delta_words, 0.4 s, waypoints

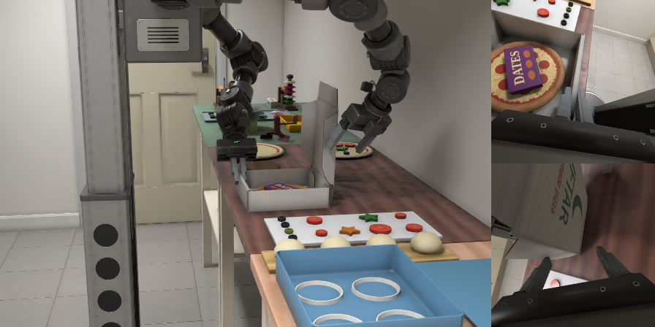R 252 372 1617, -44 80 41, 84 21 49, 85. L -15 491 1735, 11 69 -72, -99 1 -15, 9. Base. Camera 539, 0 25 97, 100 0 0

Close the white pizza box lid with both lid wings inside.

R left 70 down 10 near 10 tipnear 4 ccw 10 tipleft 10 open 1 L right 0 tipleft 1 close 2 B500500500
